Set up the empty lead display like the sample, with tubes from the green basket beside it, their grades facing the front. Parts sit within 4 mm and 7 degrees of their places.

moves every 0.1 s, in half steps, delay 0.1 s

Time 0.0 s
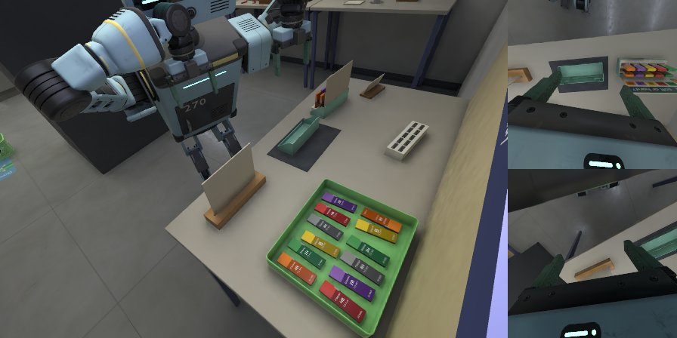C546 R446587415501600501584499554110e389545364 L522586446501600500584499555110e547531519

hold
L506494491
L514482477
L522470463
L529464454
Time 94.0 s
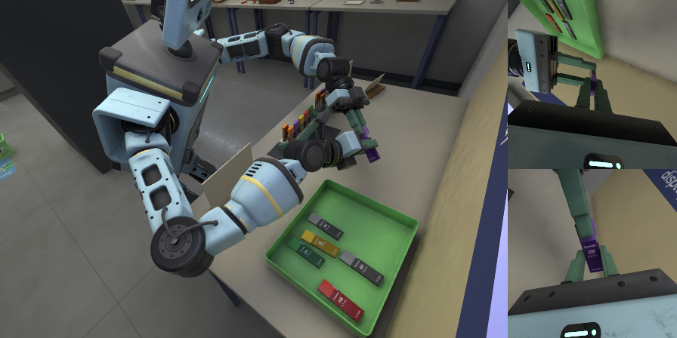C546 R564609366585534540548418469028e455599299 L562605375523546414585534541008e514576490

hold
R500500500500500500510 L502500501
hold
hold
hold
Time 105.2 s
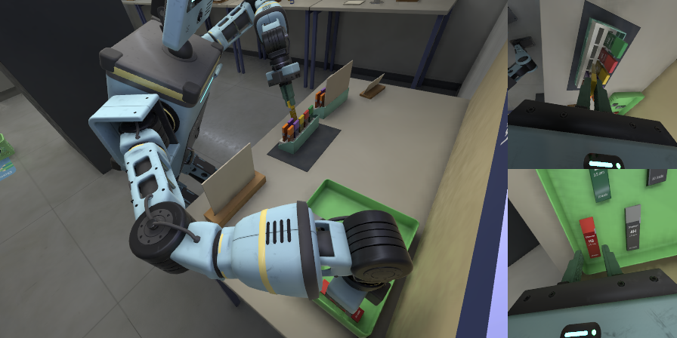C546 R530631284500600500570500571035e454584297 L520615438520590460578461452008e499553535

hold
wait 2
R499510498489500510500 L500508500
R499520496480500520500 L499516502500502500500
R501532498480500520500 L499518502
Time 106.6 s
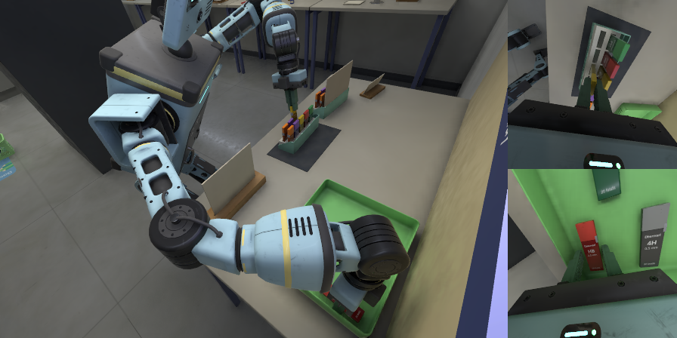C546 R530644283491599491570513571035e458587299 L523619434507598482580484442008e505552518

R502506501516500486493 L508526479531502508500
R502504501511500489500 L504526485524500504500e509496436
R500502500503500495493 L503524490514500502500
R499500502500500500493 L501512496506500500500
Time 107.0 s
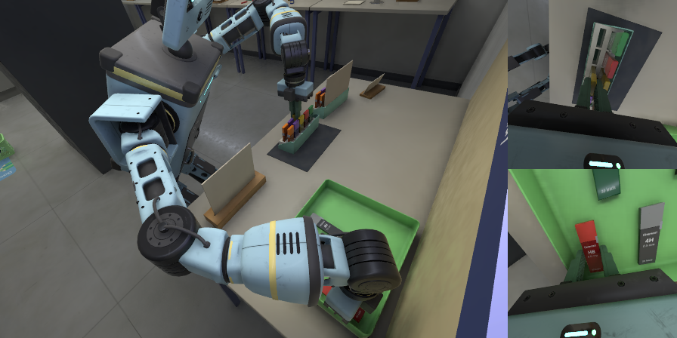C546 R530644283499600498570502571029e455588297 L524625430502600500580499439008e508552504

L500504500502500501500
R500500500500500500493
R500500500500500500504
hold
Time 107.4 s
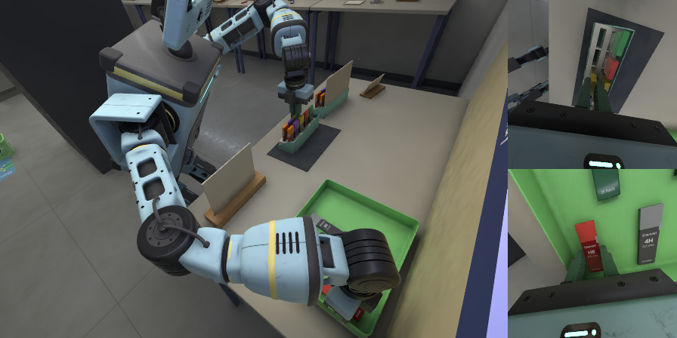C546 R530644284498600498570503571028e455588297 L524625431502600500580499439008e508552504

hold
L502500501500500500505
hold
L500500500
hold
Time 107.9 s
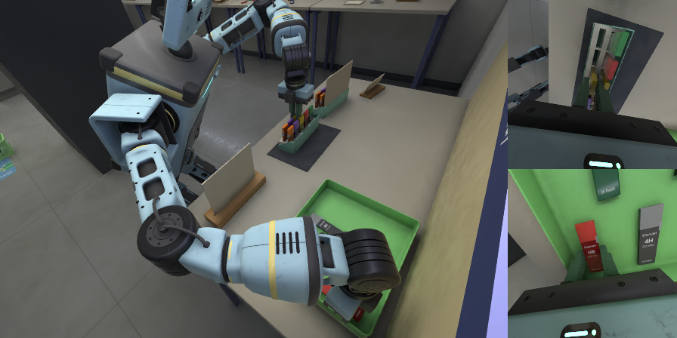C546 R530644284498600498570503571028e455588297 L524625431502600500580499439013e508552504

R500482500503502497500 L501486496498498501500
R501446502508506494500 L507460489493494502500
R506422516516514486500 L515452473486484507500
R517420538527522476500 L526466455474472512500
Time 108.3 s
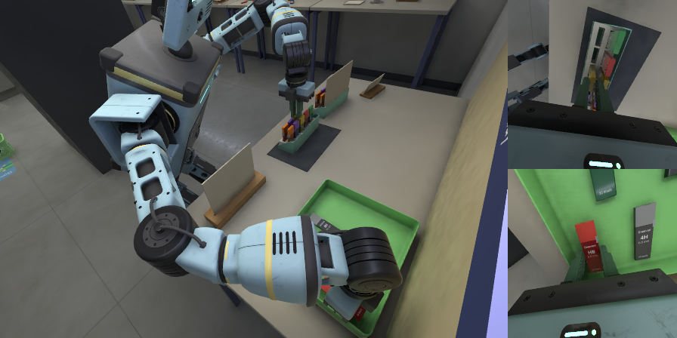C546 R531635285504600504574494567028e453586296 L526618428499600495583498444013e508551504

R529438564532524471500 L534480443467464514500e508520500
R537460586532524471500 L538484442465462515500e508520500
R539476602532524473500 L539482440465462515505
R541478604531524475500 L538482442465462515500
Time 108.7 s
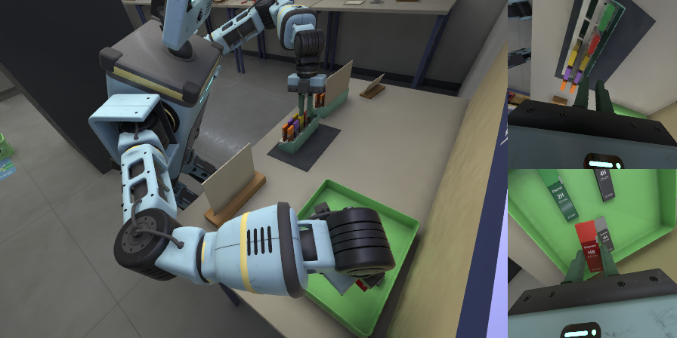C546 R537625299524594522580468551028e447586293 L532615417494596472594496466013e510556504

R543478604532524473500 L539482440465462514500
R543478604532524473500 L541482440465462514500
R543478603532524473500e488508497 L541480440465462515500
R543476603532524473500e496506499 L542480443465462515500
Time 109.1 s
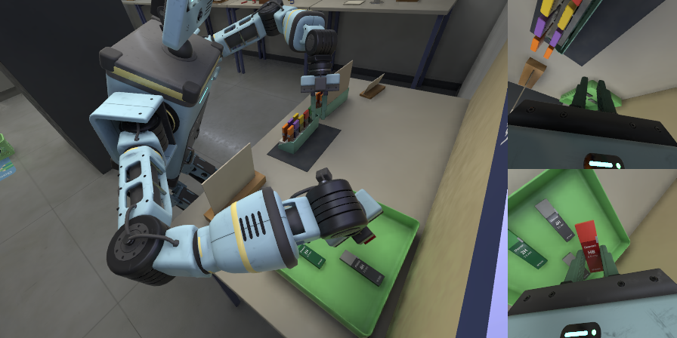C546 R547619325549578538577441523028e444588293 L542610403496583444600503498018e512563503

R542476600530524473500e500506500 L542478445465462514500
R542478600530524473500 L542480445465462514500
R542476598530524473500 L544478445465464514500e504514485
R541476596530522473500 L544480445465464514500
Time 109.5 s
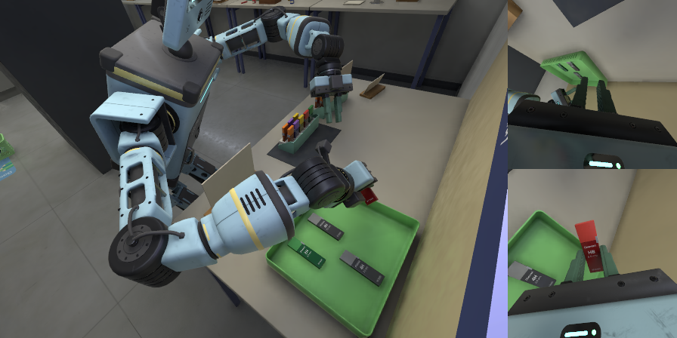C546 R555615343568560542567426498028e447590293 L550606392505568427597515521018e513567500

R538476591528522474500 L543480449468464512500
R535476586527520476500 L538484450470468513500
R528480572524518480500e538554527 L533490453475474510500
R515488535513510489500e520544518 L524506457484484506500
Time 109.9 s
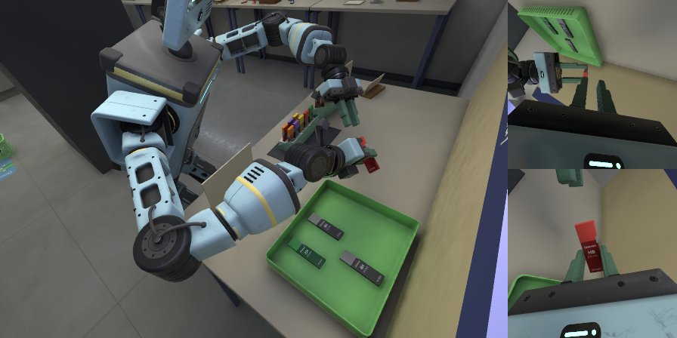C546 R563609365584536541549418471028e454597298 L560602380520549416586532540018e514569495

R504496507505504497500e503518505 L515514460
L507512475
L503506488501500498493
hold
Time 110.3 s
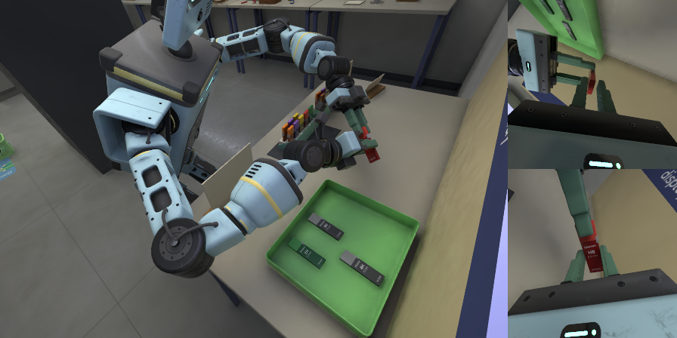C546 R564609366585534540548418468028e455600299 L562605374522547415585534541013e514572489

L500500500500500500496
hold
L502500501500498500497
hold
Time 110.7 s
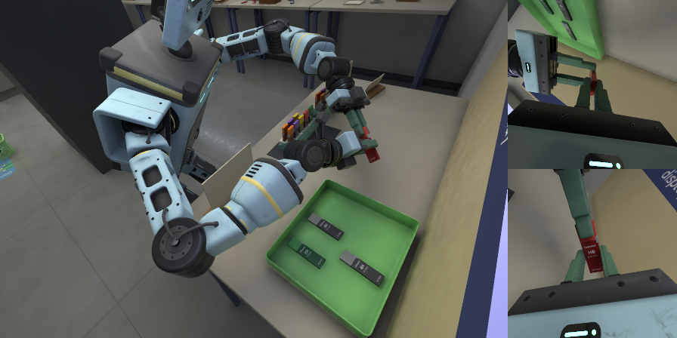C546 R564609366585534540548418468028e455600299 L562605374522547415585534541009e514572489

R500500500501500498510
hold
hold
hold
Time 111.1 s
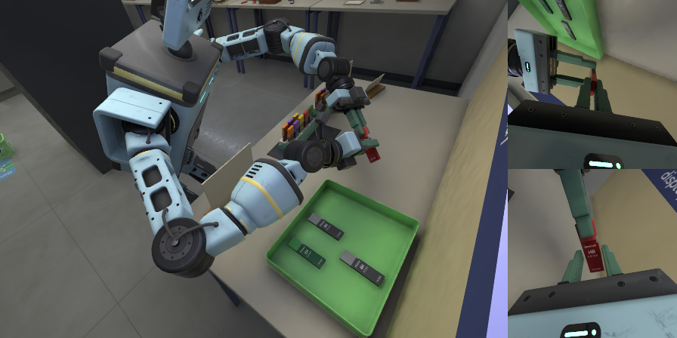C546 R564609366585534540547418468038e455600299 L562605374523547415585534541008e514572489

R497498497 L500502500
R484494491 L507504504
R472494482495498503500 L509504515502504499500
R461510467484488514500 L493500542511512490500
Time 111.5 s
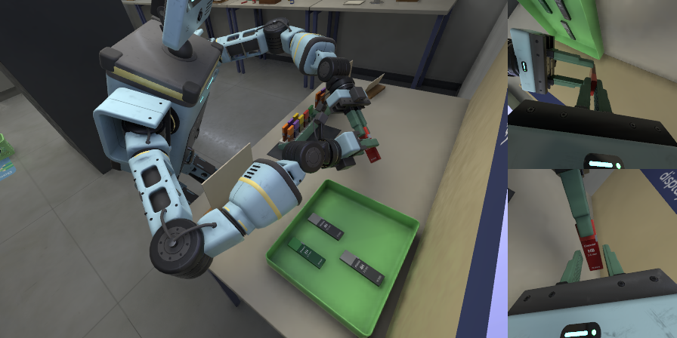C546 R561608365585534540548418469038e452598297 L563605375523547415585533541008e514573489

R455524453473480522500 L476496566517518484500e500476562
R447528442468474527500e478474490 L466490582520522480500e494464575
R443532435463470531500e469470485 L460490589522524479500
R438536432463466531500 L459492591525526478500
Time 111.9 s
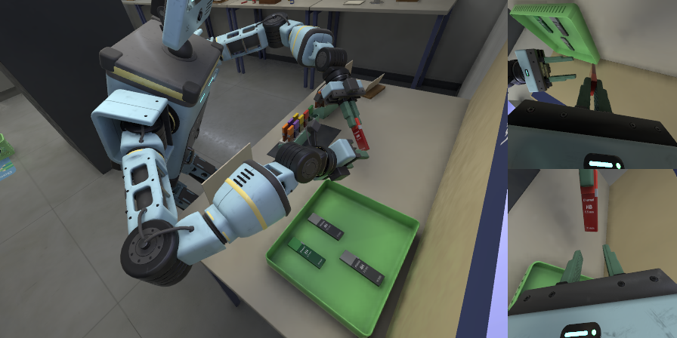C546 R550614352568559543566425498038e444591293 L557604392517557419594515531008e513567505

R436532429463468531500 L457492590525528476500
R436534429462468533500 L455492590525528478500
R439530426460468533500 L455492590525526478500e476474566
R439530426460468533500 L455494590525526478500e470468565
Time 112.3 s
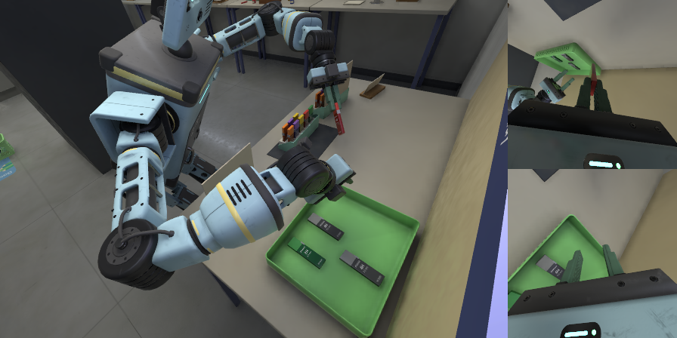C546 R538620338546581537577443529038e441587291 L549602409513567427599497515008e508562521

R438532423460470533500 L455492590525526478500
R440530424460470533500 L453492589525526478500
R440530422461470531500 L452494587527528478500
R443526425463472530500 L452494587527528478500e462484558
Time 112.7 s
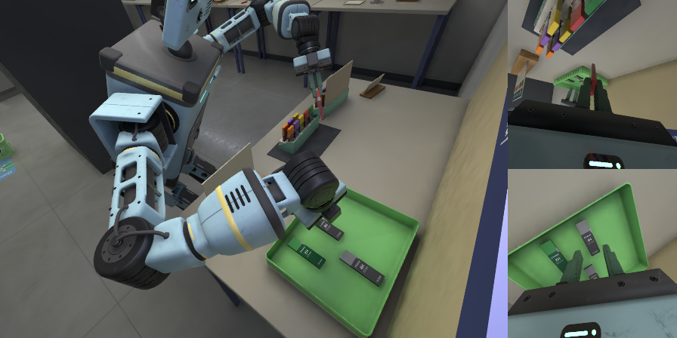C546 R524626322518597519576474560038e441586291 L538600428512577438598479494008e501557535

R450522433466474528500 L453496585525526478500e458482557
R468514456476482519500 L455504575525526478500e462488550
L461518562525526478500e469492537
R499502496 L475538533522522481500
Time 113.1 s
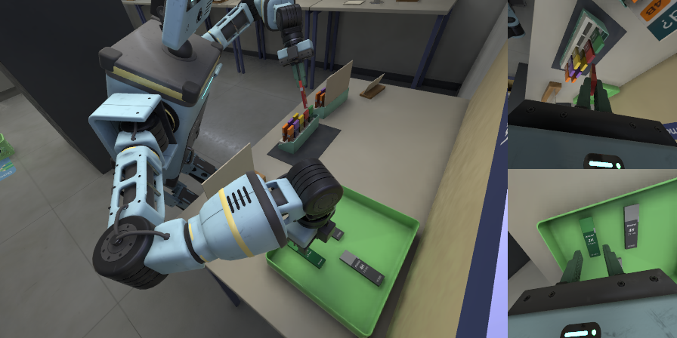C546 R515630310500600501568499574038e441586291 L527601447516586452588465467008e493555545

L489552501516518486500
L498558485513516489500
L498554483513512489500
L499534489508508492500
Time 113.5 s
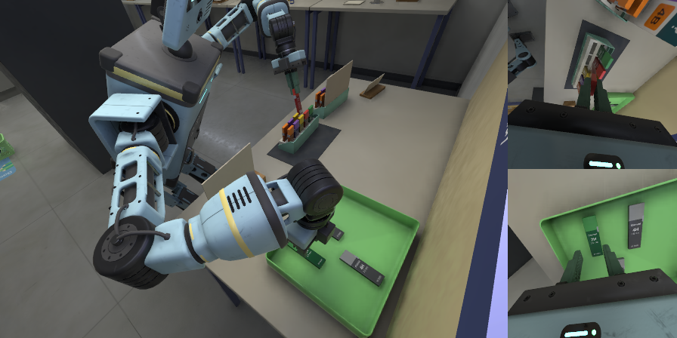C546 R516630310500600500568500574038e441586291 L526611446519589459580462454008e496556541

L499512498
hold
L500500500
hold
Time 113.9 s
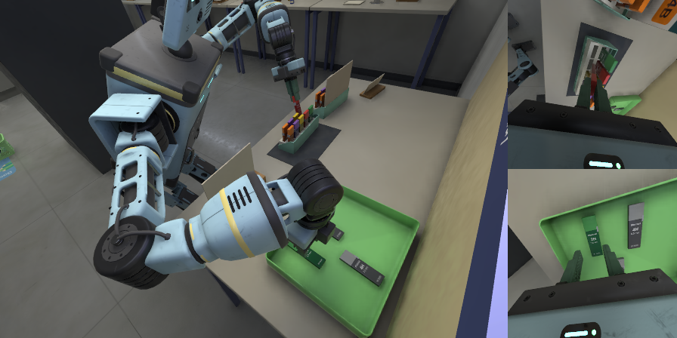C546 R516630310500600500568500574038e441586291 L526614445520590461578461451008e497556541

hold
hold
R501532502498502499500 L501508502
R505562505 L501518502
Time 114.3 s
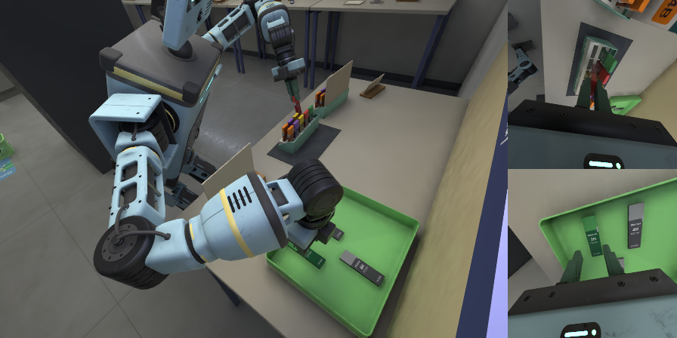C546 R516633310501600500568500573038e441586291 L526615445520590461578461451008e497556541

R503568503500502500500 L500520500e503504497
R502554501 L500514500e501498496
R498534499 L499506504
R499514502 L498500506503500503500
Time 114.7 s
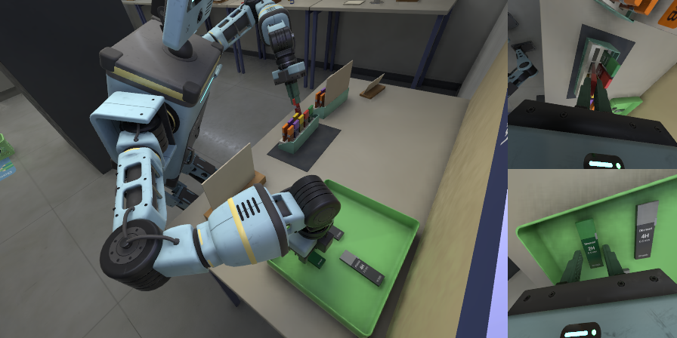C546 R516644311500600500569500572038e441589292 L526618445520590461578461451008e497557541

L505498495514502510500
R500502500500500500493 L513500483527506515500
L513506474535506518500
R501502498499500502493 L511512474535504516500
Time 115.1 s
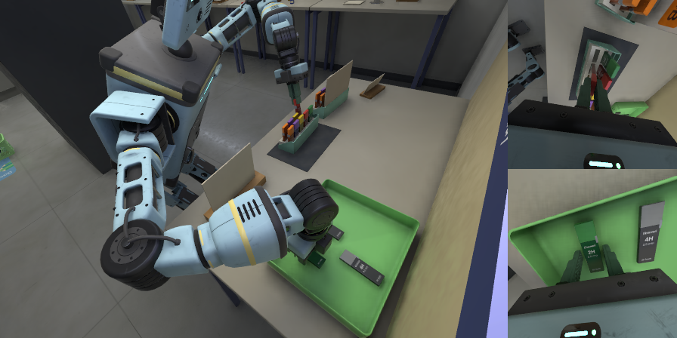C546 R516645311501600500569500572031e441589292 L527618444511595473580475445008e502554529

R501502498499500502493 L509520475534504511500
L508528479531502508500
L506528485524500504500e513494435
R500502500500500500493 L502522492514500502500
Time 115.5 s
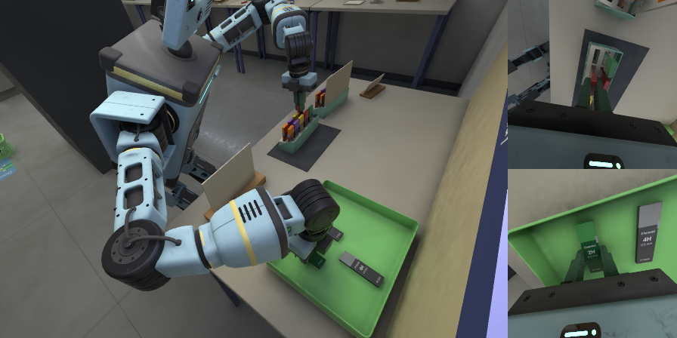C546 R516645311500600500569500573029e442590292 L529623439502600496580496440008e507553512

R500502500500500500504 L501512496506500502500
L501504498502500501500
hold
hold
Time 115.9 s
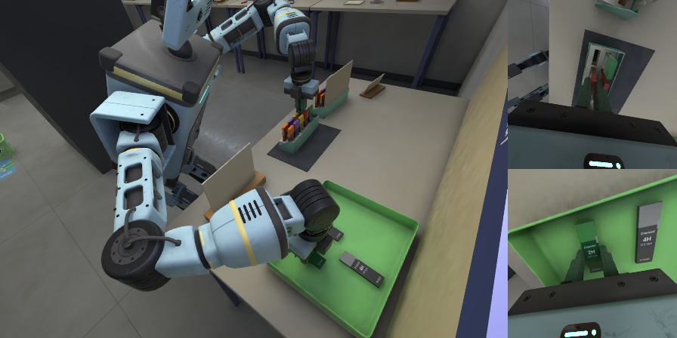C546 R516645311500600500569500573028e442590292 L529625438502600501580499440008e508553509

hold
hold
L502500501500500500505
hold
L500500500
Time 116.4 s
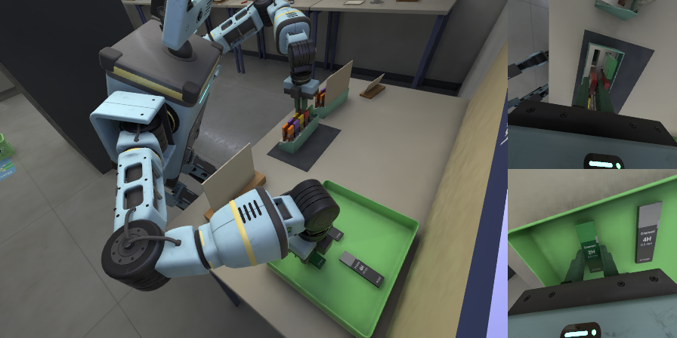C546 R516645311500600500569500573028e442590292 L529625438502600501580499440013e508553509

hold
R500484500502502499500 L502486494498496501500
R501452502508506494500e489478495 L509458484491490504500
R508426510516514486500e483474493 L516448465481482507500
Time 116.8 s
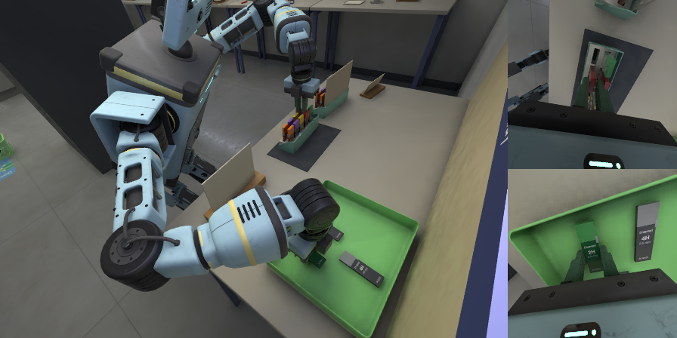C546 R517638311504600504571495570028e440588291 L531620435500600496583498444013e507552509

R520418526527522478500 L525462445472470513500
R538434545532526473500 L532478428464462517500e511522490
R557456565535526470500 L537484425460458516500e513526491
R568470580537528470500 L539482425460458516505e510526494
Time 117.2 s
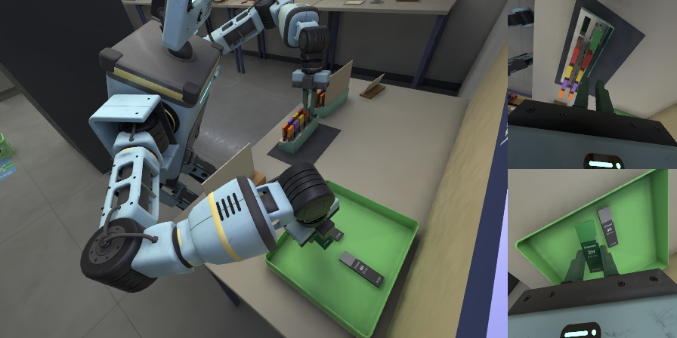C546 R524626320523595522578469554028e437585290 L537615422494596473594497466013e509556508

R569474585537528470500 L537482425460458516500
R569472583537528469500 L537480425460458516500
R571472583537528469500 L539476425460458516500
R572472581537528469500 L540478426460458516500
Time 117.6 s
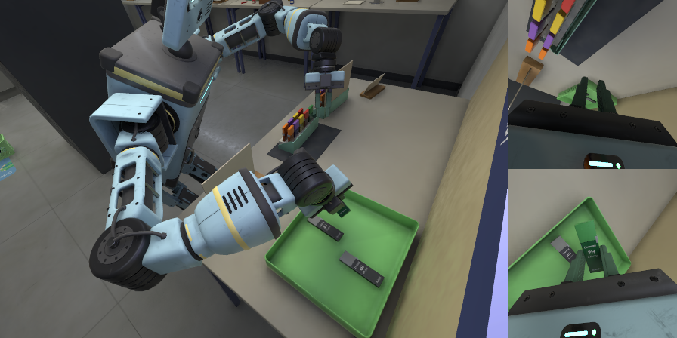C546 R539620338549579538577441525028e440587291 L545610406496583444600503497018e512563505

R572472581537530469500 L540478428460458516500e506520487
R572470579535530468500 L540478428460458516500
R570468579535530468500 L542476428460458516500
R567470574535528470500 L543478431460458516500
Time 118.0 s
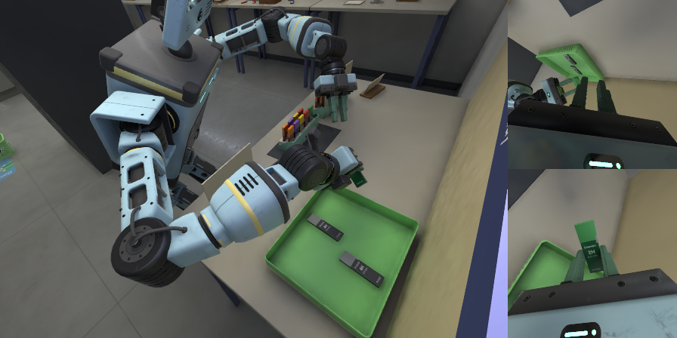C546 R554614355573554543563423490028e447591294 L554605391508564423595519525018e513567501

R562470570532526471500 L543478433462460517500
R544476551525520478500 L533490436470468513500
R520488524513510489500 L523506444484482504500e501506451
R505498503 L511514457496494501500e499512456
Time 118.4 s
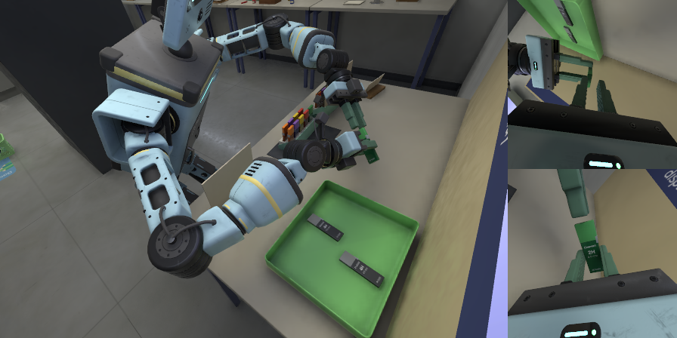C546 R564609366585535540548418468028e455598298 L562603378521548415585534540018e514570492

R500500500501500498500 L504510476e501510473
L502508492500500500493e498502491
L502502499e498500499
L500500500501500498494
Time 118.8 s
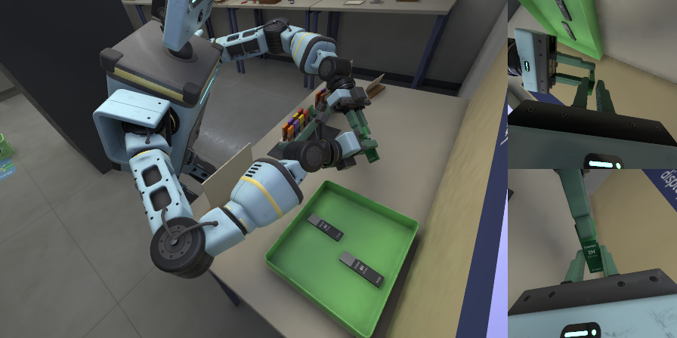C546 R564608366585534540547418468028e455598298 L562604374521547414585535540012e514571488

L502506501500500500496
L502500501500500500497
R498500499
R498500499500500500510 L502502501501498498497
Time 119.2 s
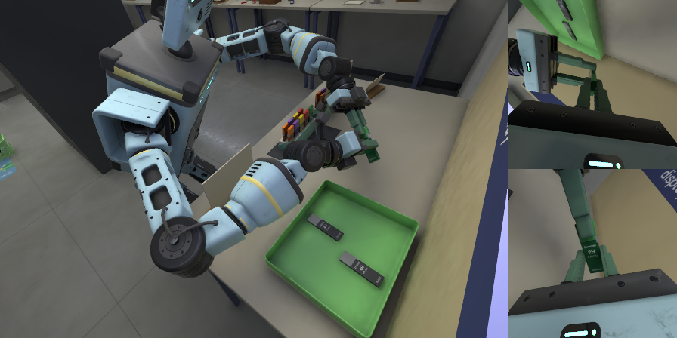C546 R564609366585534540547418468029e455598298 L562605374521547414585535540008e514572488

hold
hold
hold
R492498498 L503502503
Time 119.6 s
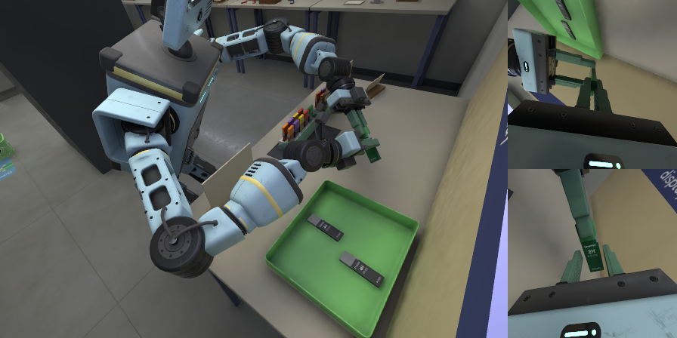C546 R564609366585534540547418468038e455598298 L563605374522547414585534541008e514572488

R480492490 L511504505
R464488486492494506532 L506502524505506497500
R452488485479482517500 L489496557513514489500
R444488485469474525500 L476492583517520482500
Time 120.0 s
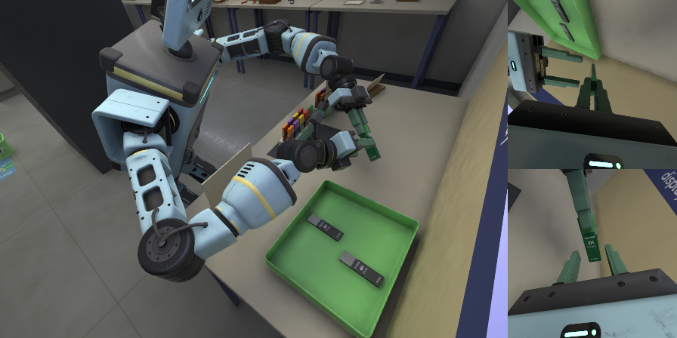C546 R555607362579545542556419481068e450593295 L562605383519551416589527537008e514572493

R436486485464470528500e488472493 L468492595520524478500e492470583
R428486483463468531500e493468496 L466492596525526478500
R427486478462468533500e497458497 L466492596525526478500
R428482477461468531500e506464502 L464490598525526478500
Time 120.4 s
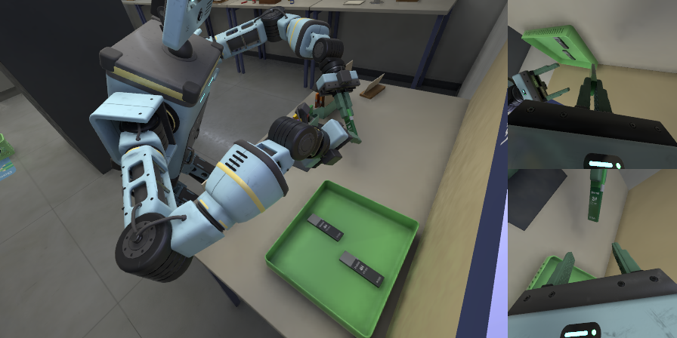C546 R542603359559568542571431512070e448585294 L556603401514561422597509524008e511565511

R427484478461466531500e515474506 L463494600525526478500
R428480475460466533500e517468507 L464490598525526478500
R427480472460468533500 L462492597525528478500
R427480472458470532500 L460492595525528478500
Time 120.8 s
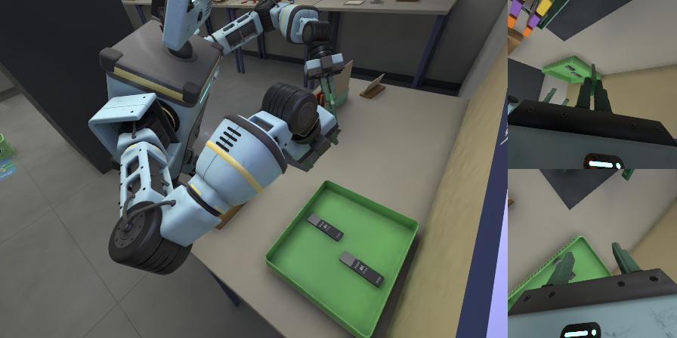C546 R526600354532590531577457547070e450578295 L547601422511572431599489505008e506561527

R429478471458470532500 L460492595525526478500e462480566
R431478471461470531500 L460494595525526478500e458480565
R435480472463472530500 L458494594525526478500e456488565
R447482475469476525500e511466511 L459498593525526478500e455492560
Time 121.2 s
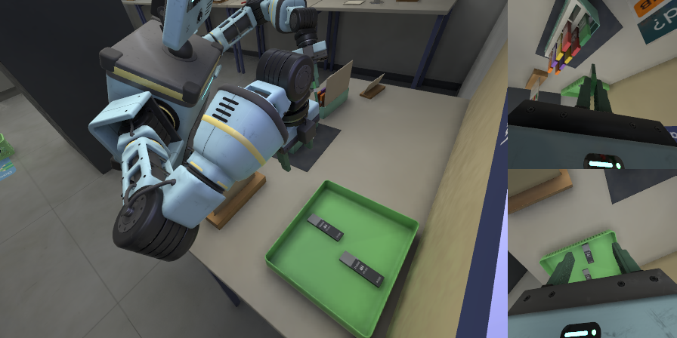C546 R510595347504600505568494573070e454572298 L537600445513582445594472481008e497558542

R473490486482486514500e504472507 L461506583525526478500
Re501490502 L467520564525526478500
L481542526522522481500
R502500499 L493560494516518486500
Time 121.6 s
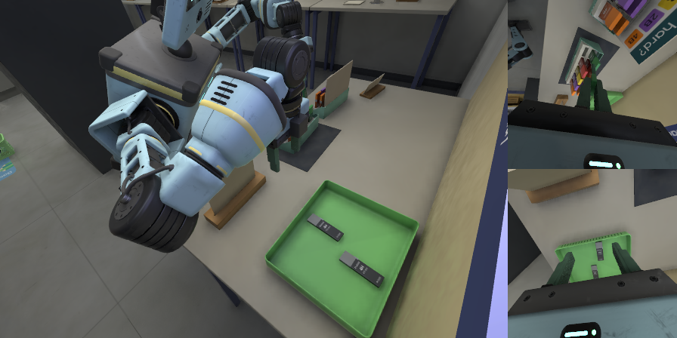C546 R507594346500600500565500576070e455569298 L532604455517588455585464461008e490558550

L499562481514514487500
L498550485511512490500
L498524493
L498506499502502499500
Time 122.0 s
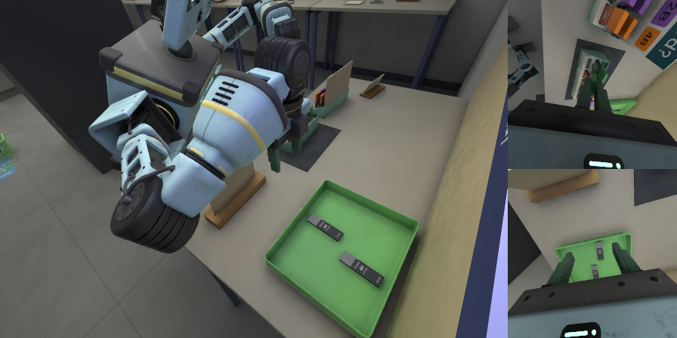C546 R508593346500600500565500576070e455569298 L531614452519590460578462451008e494559546

L500500500
hold
hold
hold
hold
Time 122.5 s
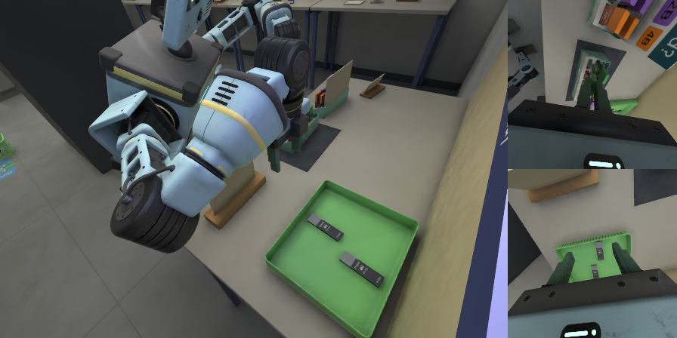C546 R508594346500600500565500576070e455569298 L531614452520590461578462451008e494559546

L499510502500498500500
L497520503
L497520503500498500500
L499514504
L499508504e498498501
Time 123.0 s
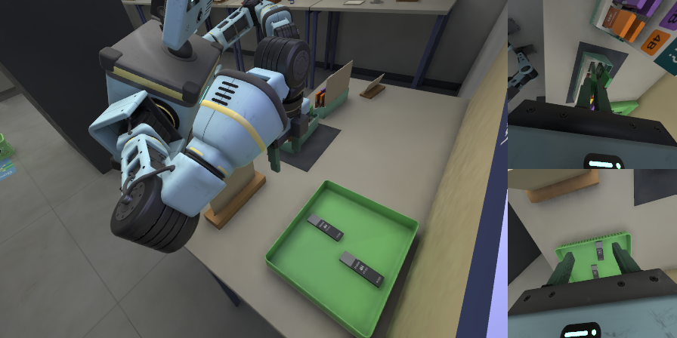C546 R508594346500600500565500576070e455569298 L531618453520590461579462452008e494561546

L499502504502500501500
L505498495512502507500
L512500485527506515500
L514504477535506518500
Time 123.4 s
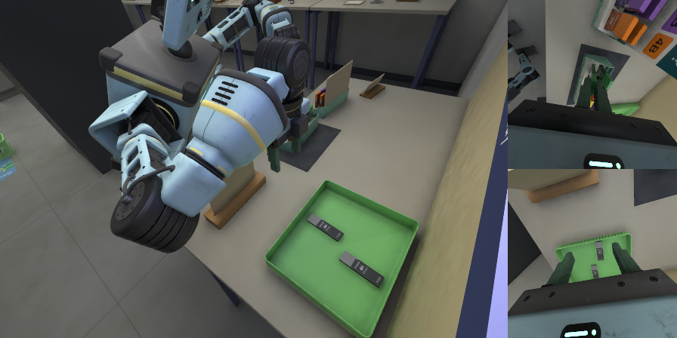C546 R507593346500600500565500576070e455569298 L532618453516593467580468449008e498558540

L511510474535504516500
L508520477534504513500
L505528481530502510500e527486414
L504528485523500506500e518490434
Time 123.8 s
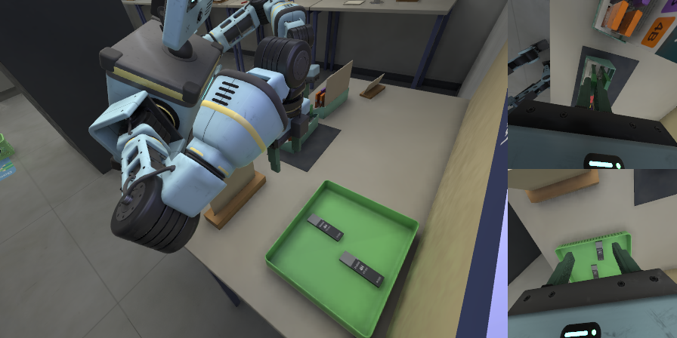C546 R508594346500600500565500576070e455569298 L534622447503600494580494441008e506554521

L503522490514500502500e511498459
L501514498506500500500e507506483
hold
L502500501500500500500
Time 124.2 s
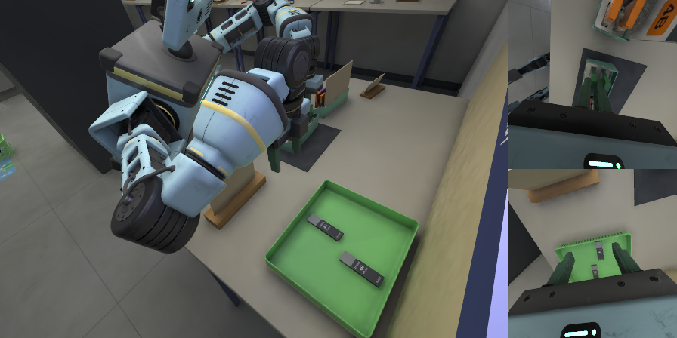C546 R508594346500600500565500576070e455569298 L534626446502600501580499441008e507555516

hold
hold
L498500499500500500505
hold
